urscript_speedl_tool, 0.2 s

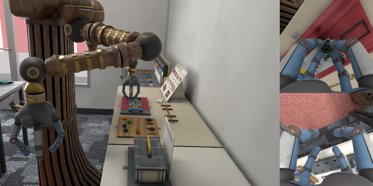R -325 445 728, 0 100 0, 93 0 37, 60, tips 0 -40 179, 40 0 179, 0 40 179, -40 0 179. L -42 587 1816, 0 100 0, -8 0 100, 29, tips 0 24 179, 24 0 180, 0 -24 179, -24 0 180. Base. Camera 644, 2 29 96, 100 -5 0

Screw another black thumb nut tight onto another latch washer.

speedl(in_tool([0.000, 0.000, 0.000, 0.00, 0.00, 0.00]), a=5) # right
rq_move(177) # right
set_thumb([0.000, 0.000, 0.000]) # right
set_index([0.000, 0.000, 0.000]) # right
set_middle([0.000, 0.000, 0.000]) # right
set_ring([0.000, 0.000, 0.000]) # right
speedl(in_tool([-0.001, -0.001, -0.001, 0.01, 0.00, 0.63]), a=5) # left
rq_move(240) # left
set_thumb([0.000, -0.009, 0.000]) # left
set_index([0.000, 0.000, -0.008]) # left
set_middle([0.000, 0.009, 0.000]) # left
set_ring([0.000, 0.000, -0.008]) # left
set_base([0.000, 0.000, 0.00])
